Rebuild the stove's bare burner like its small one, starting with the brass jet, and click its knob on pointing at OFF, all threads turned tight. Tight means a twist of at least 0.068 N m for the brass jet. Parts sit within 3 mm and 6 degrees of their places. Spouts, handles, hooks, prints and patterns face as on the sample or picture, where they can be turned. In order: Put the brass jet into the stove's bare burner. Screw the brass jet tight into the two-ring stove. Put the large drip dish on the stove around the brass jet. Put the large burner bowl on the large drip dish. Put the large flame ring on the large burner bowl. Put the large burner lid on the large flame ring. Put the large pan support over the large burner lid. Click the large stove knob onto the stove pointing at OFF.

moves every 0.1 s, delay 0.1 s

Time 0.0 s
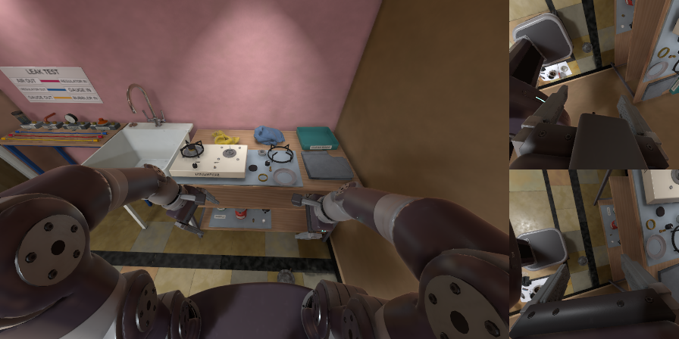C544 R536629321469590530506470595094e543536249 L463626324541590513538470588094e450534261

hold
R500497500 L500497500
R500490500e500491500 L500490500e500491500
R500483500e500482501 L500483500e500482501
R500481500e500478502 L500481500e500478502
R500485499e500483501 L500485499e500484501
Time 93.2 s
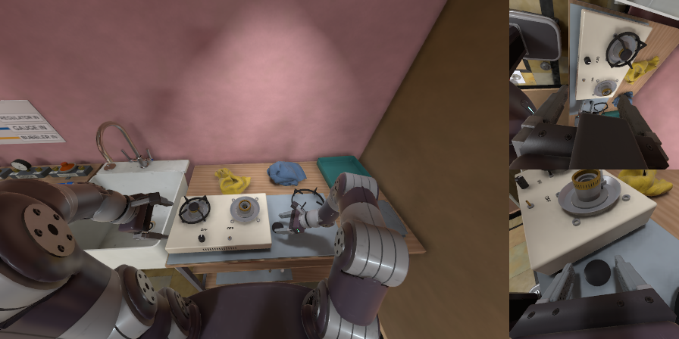C544 R529690351429566524532500595074e564586317 L430626321530590531492470595094e449534259

hold
hold
R497507501
R495515503
R496517503
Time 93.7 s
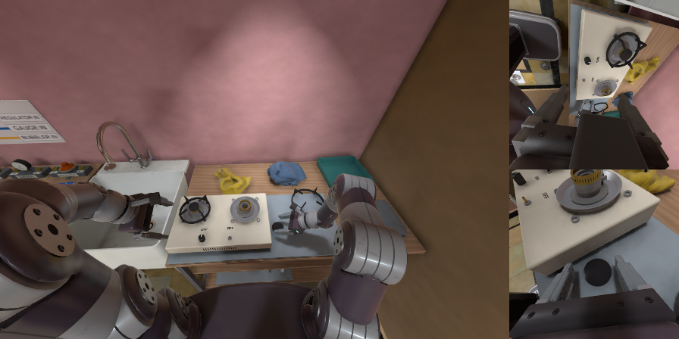C544 R528693351429567524532500595074e564588318 L430626321530590531492470595094e449534259

R498515501
R499508499500500500500
R500502499
hold
hold
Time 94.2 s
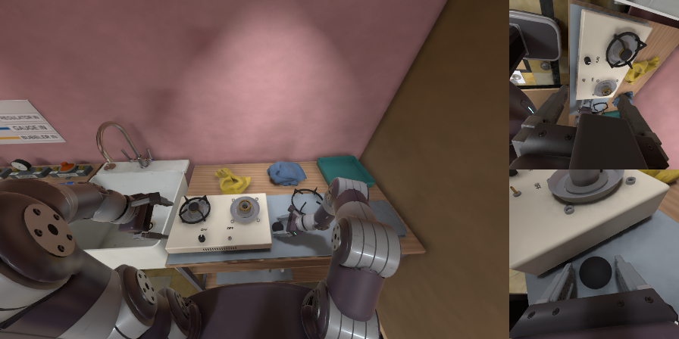C544 R528698352429566524532500595074e564594320 L430626321530590531492470595094e449534259

R500499499500500500480
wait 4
R500499499500500500494
hold
hold
R500486499
R500471499
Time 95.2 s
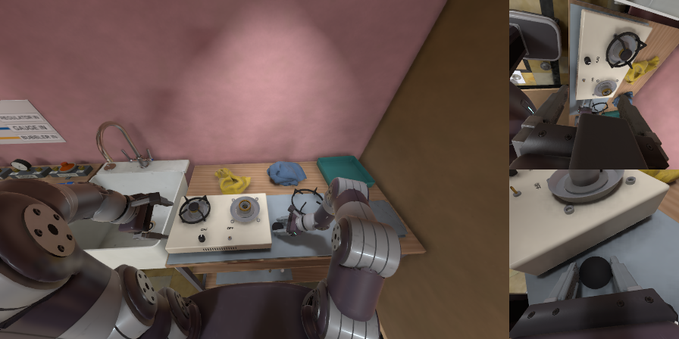C544 R528698352429567524532500595058e564593320 L430626321530590531492470595094e449534259

R500456499
R498446500
R489443503500503500500
R476447507500506500500
R457462514500511501500
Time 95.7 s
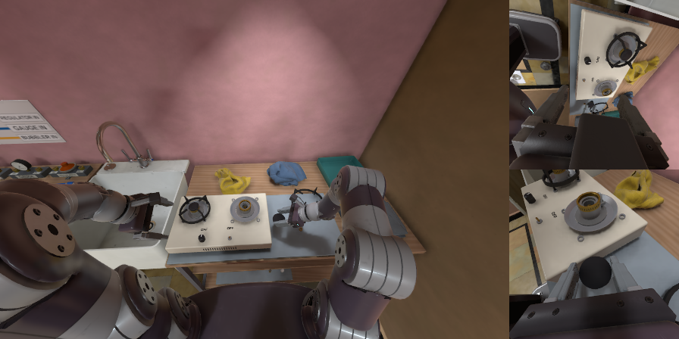C544 R526676353431567526535500594058e560573312 L430626321530590531492470595094e448534259

R443477519500515501500
R442487519500516501500
R449492517501515501500
R465500511501511501500
R480506505501506501500
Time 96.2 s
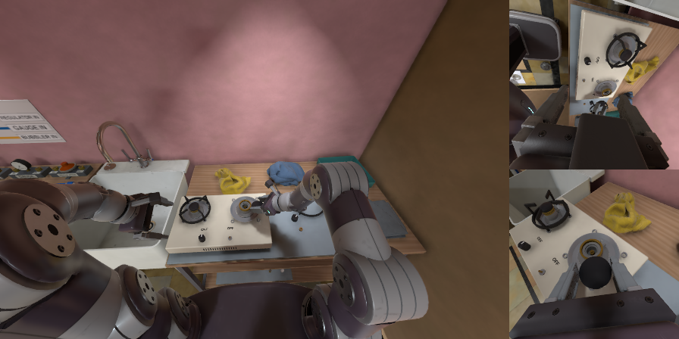C544 R500664362439567542556500583058e541565304 L430626321530590531492470595094e449534259

R492506502
hold
hold
hold
R492500506
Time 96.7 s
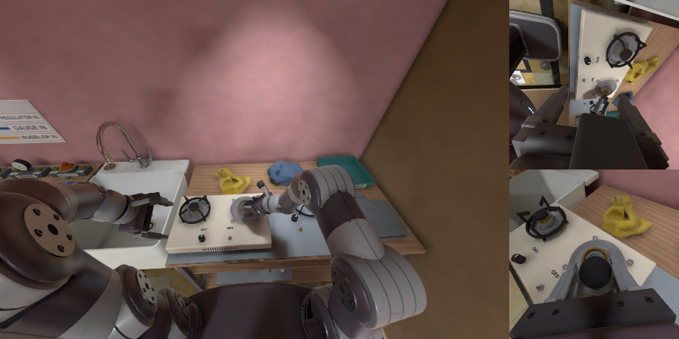C544 R495666364441567545561500579058e537568305 L430626321530590531492470595094e449534259

R483501512
R483504512499500500500
R487506509
R493503505
hold
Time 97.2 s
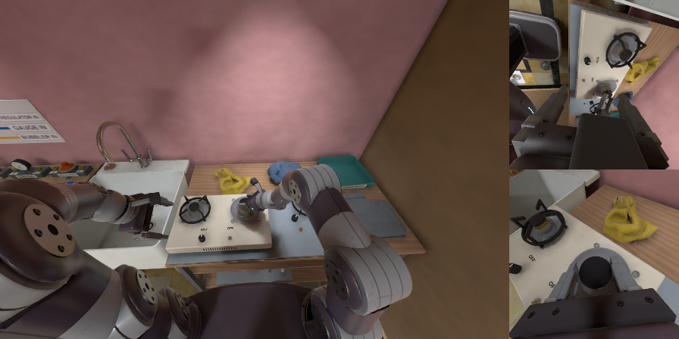C544 R488669369441567545561501580058e533571308 L430626321530590531492470595094e449534259

hold
hold
R501500499
hold
hold
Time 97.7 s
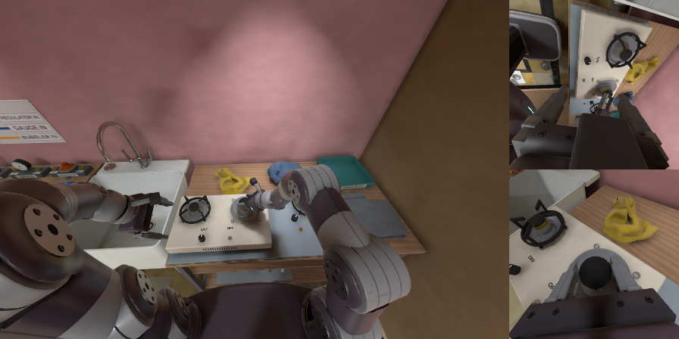C544 R488669369441567545561500580058e532571309 L430626321530590531492470595094e449534259

R501500499
R501502499
R501503499
R501503499
R500503499
R500503499
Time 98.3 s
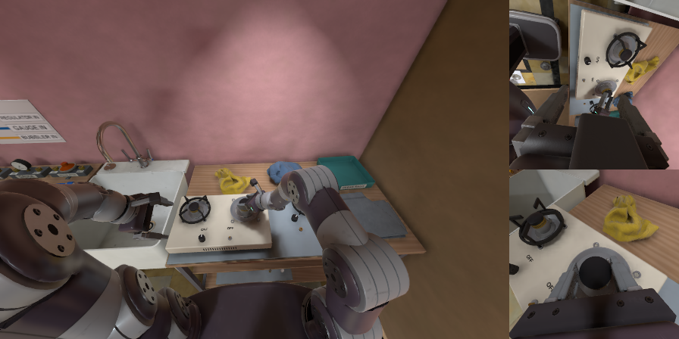C544 R488671369441567545561501579058e532572309 L430626321530590531492470595094e449534259

hold
hold
R501499499500500500511
hold
hold
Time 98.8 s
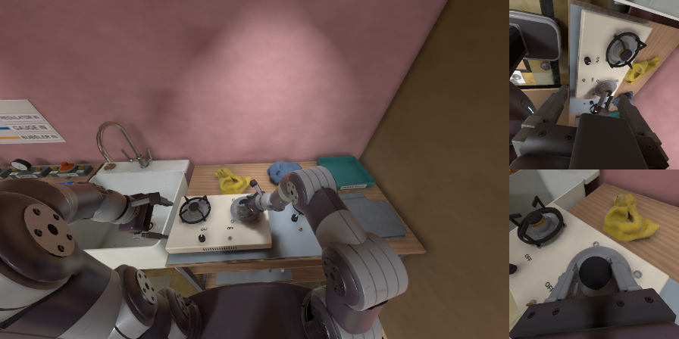C544 R488672369441567545561500580067e532573310 L430626321530590531492470595094e449534259

hold
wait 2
R503488499
R510477500500500500493
R528474502500501499500
R547479505499501499494
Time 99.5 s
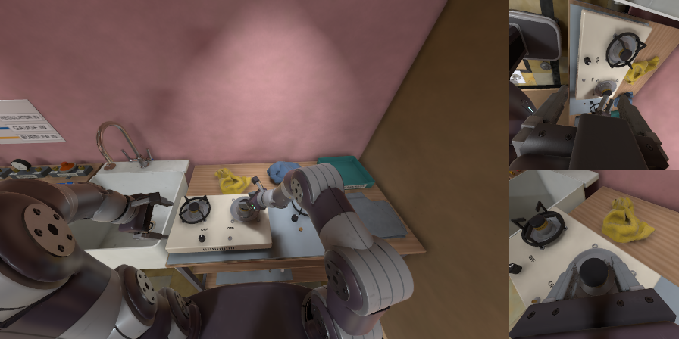C544 R491666370441567545561500579062e534570308 L430626321530590531492470595094e449534259

R560489507498501498500
R565500507498501498493
R567507508498501497500
R569510508498502497493
R569512507498502497500
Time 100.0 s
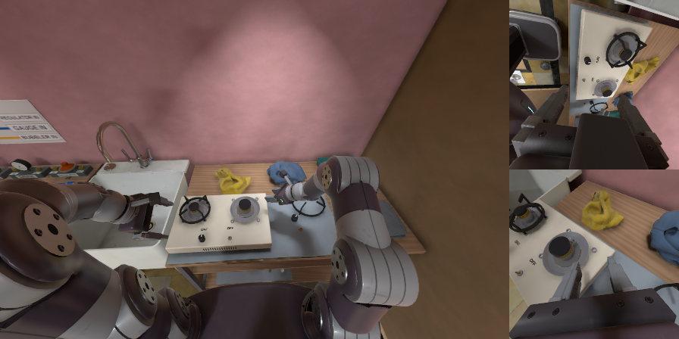C544 R523663373444570544562500578042e550565309 L430626321530590531492470595094e449534259

R569513507498501497493
R568513507498501497500
R567513507498502497494
R564514506499502497500
R561514506499502497495
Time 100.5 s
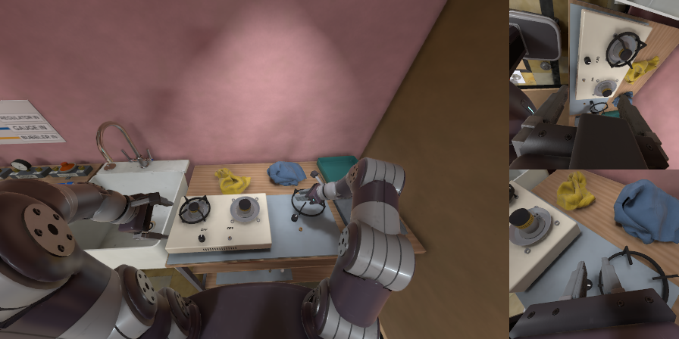C544 R558670377448574543564501577029e569571314 L430626321530590531492470595094e449534259

R556514506
R549514505499501498500
R535514503499501498500
R521512501
R510506500
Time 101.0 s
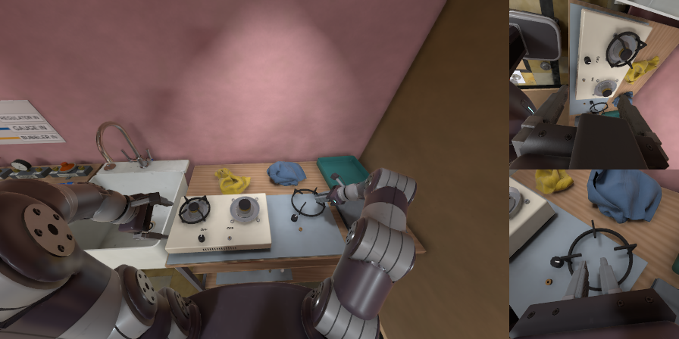C544 R582678380450576542565501576024e584583316 L429626321530590531492470595094e448534259

R503501500500501499500
hold
hold
hold
hold
R499499499
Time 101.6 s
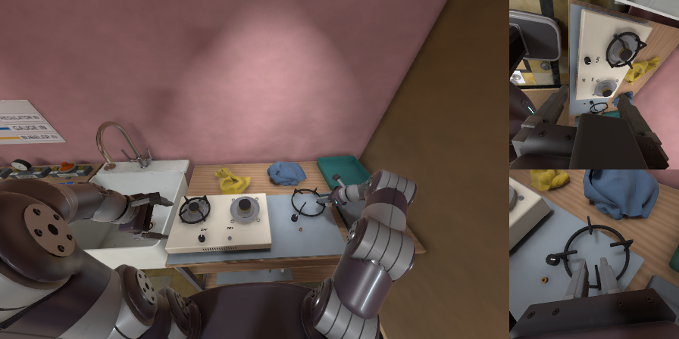C544 R584679380451576542566500575024e586584316 L429626321530590531492470595094e448534259

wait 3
R498509501
R496519502
R497522502
R499518500
R500510499
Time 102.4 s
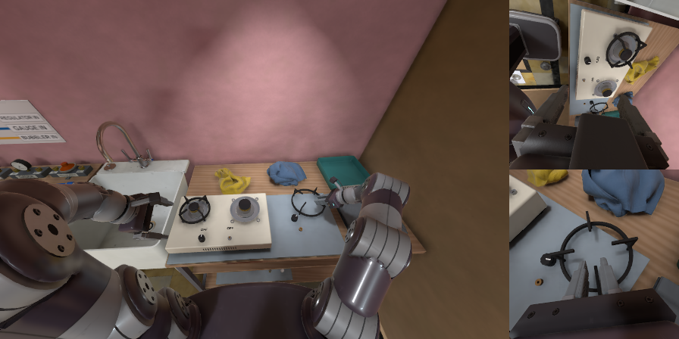C544 R583686381451577542566500575024e586590318 L429626321530590531492470595094e448534259

R500503499
hold
hold
R499498499500499500476
hold
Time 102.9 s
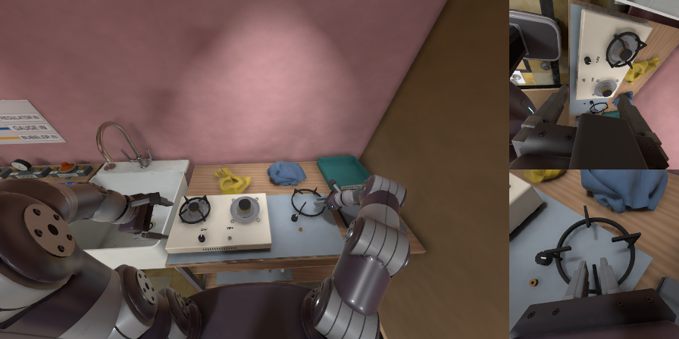C544 R583689381451576542566500575024e586592319 L429626321530590531492470595094e449534259

R500499499
hold
hold
hold
R500486499
R499471499
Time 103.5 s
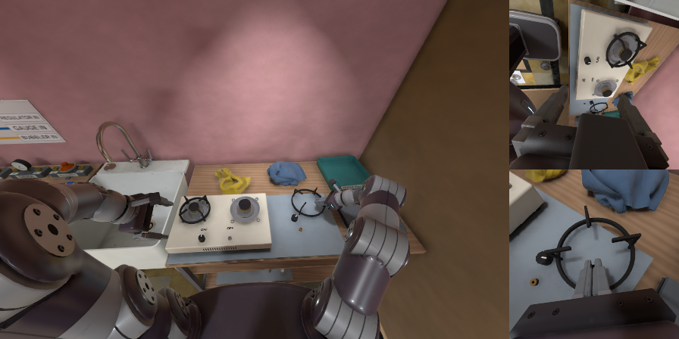C544 R583688381451577541565501576005e586592319 L430626321530590531492470595094e448534259

R497454499
R492443497501500500500
R479441494
R464448491501500501500
R449463488
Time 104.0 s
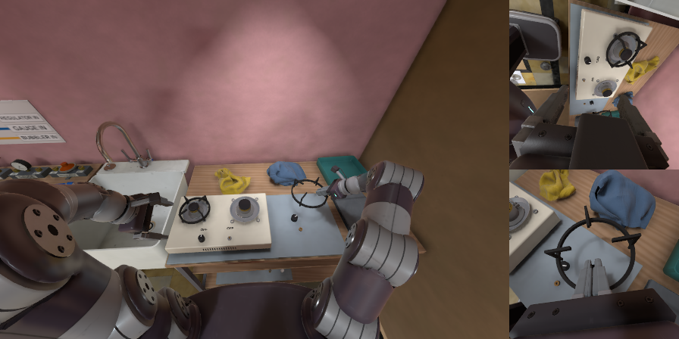C544 R577664379452577542566500575005e580574313 L429626321530590531492470595094e448534259

R438475485
R432484483500500501500
R430488482
R430490481
R430489481501500502500
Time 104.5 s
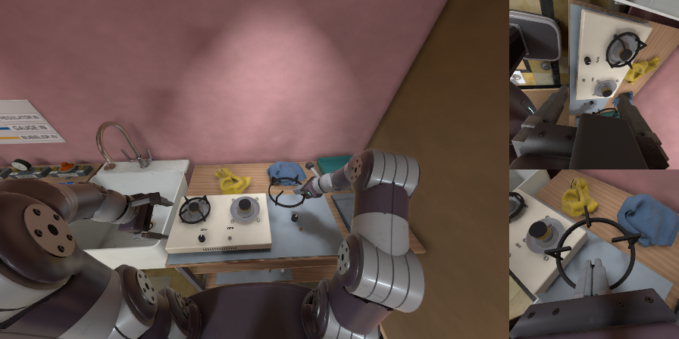C544 R544654372454578543567499574005e561558304 L430626321530590531492470595094e449534259

R430489482
R431491482
R434496482
R439504483
R453519487500500502500
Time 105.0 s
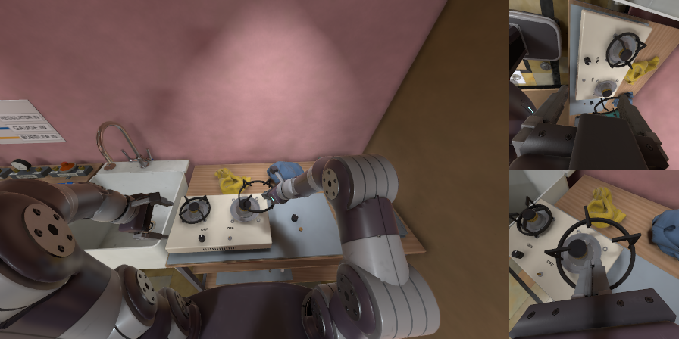C544 R509652364454577544568499574005e543553296 L430626321530590531492470595094e449534259

R468531491
R484531494
R496522497
R500510498
R501502499
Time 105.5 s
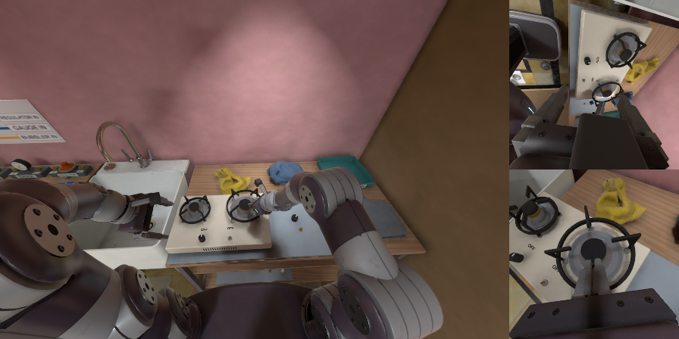C544 R497666360453577543568500573005e535563298 L430626321530590531492470595094e449534259

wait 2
R500498499
hold
R500499499
R500501499
R500503499
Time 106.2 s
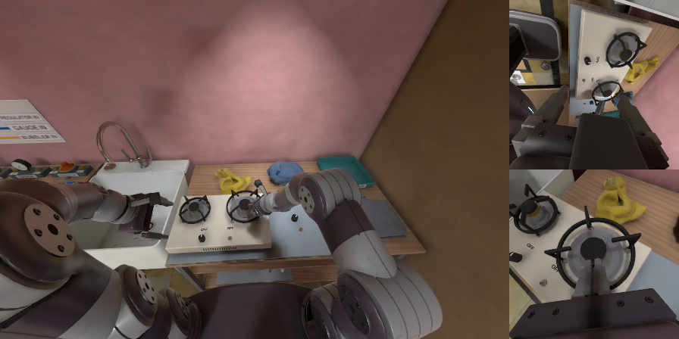C544 R497666361453577543568500574005e535564298 L430626321530590531492470595094e449534259

R501503499500500501500
R501503500
R501502500
R500502499
R500502498
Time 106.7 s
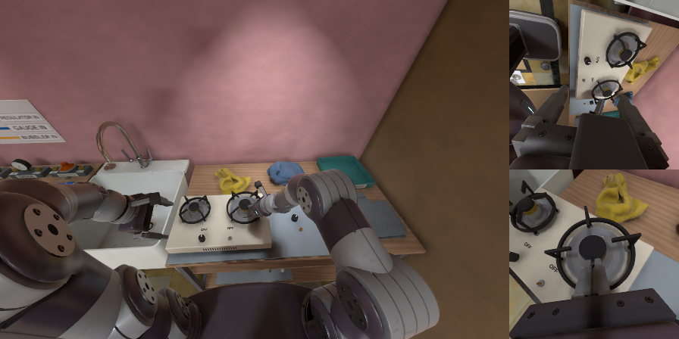C544 R497669361453577543568501574005e535566300 L430626321530590531492470595094e449534259

R501502499
R501501499
R501501499
hold
hold
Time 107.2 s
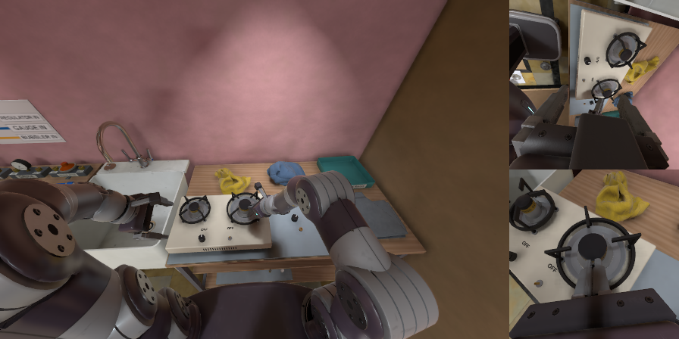C544 R497671361453577543568501574005e535568300 L430626321530590531492470595094e449534259

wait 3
R501499499
hold
hold
R501498499
hold
R501499499500499500512
hold
R501500499500500500500
hold
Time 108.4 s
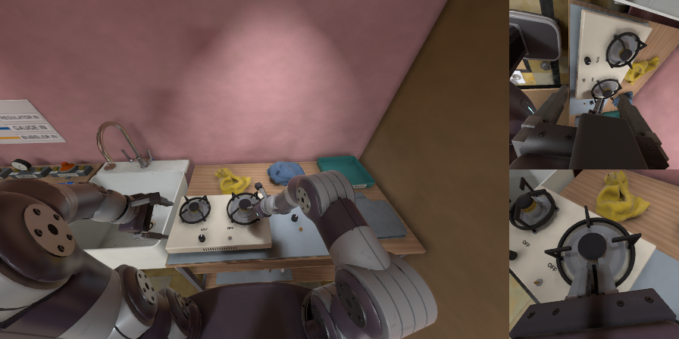C544 R497671361452577542567501574017e535568301 L430626321530590531492470595094e449534259

R500499499
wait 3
R501488499
R505476500499500499505
R519471501496500495500
R535476503492500491509
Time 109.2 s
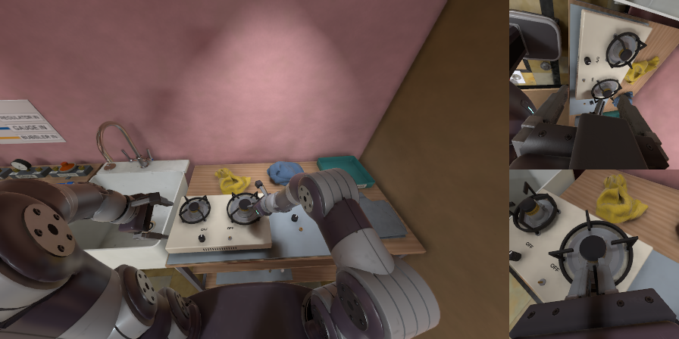C544 R498666361453577542567501574022e536564299 L430626321530590531492470595094e449534259

R550496504488500487500
R559519505486501484507
R561533505486501483500
R559539504486500483506
R556540503487500484500
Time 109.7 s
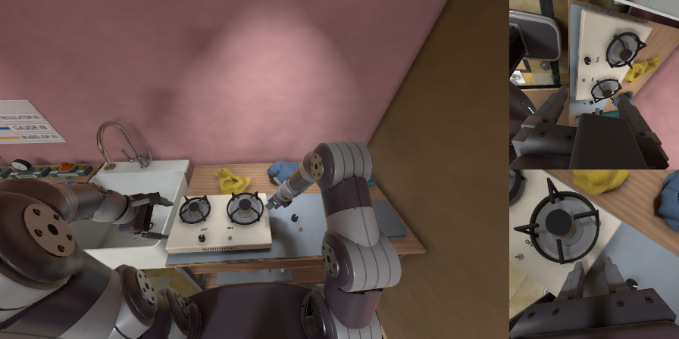C544 R523668362472593524568501574038e542556311 L430626321530590531492470595094e449534259

R553538503488501485505
R548536502490501487500
R541533501491501488500
R528526500494500491500
R516518500497500495500
